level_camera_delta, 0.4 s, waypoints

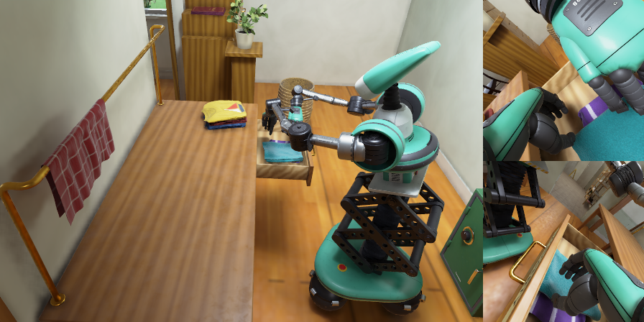R 321 968 1592, 0 100 -8, -8 -8 -99, 36, tips 15 21 124, 21 72 125, 4 72 125, -12 72 121, -28 75 109. L 180 968 1608, -8 99 -8, -8 -9 -99, 36, tips 15 -22 125, 21 -72 126, 4 -72 126, -12 -72 122, -27 -75 109. Base. Camera 1737, 1 59 81, 100 -2 0

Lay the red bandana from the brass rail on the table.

R498391466508500500508t500497500i500504500m500504500r500504500l500504500 L497391466508500499508t500504500i500496500m500496500r500496500l500496500 B500500500
